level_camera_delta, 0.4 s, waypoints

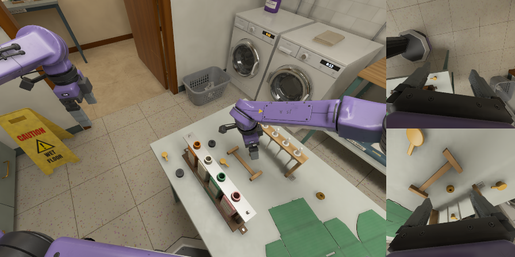R 235 574 371, 35 94 2, -4 0 100, 94. L -342 394 388, 0 100 0, -21 0 98, 94. Base. Camera 650, 0 78 62, 100 0 0

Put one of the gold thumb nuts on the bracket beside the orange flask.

R522558501500500500449 L500500500 B500500500
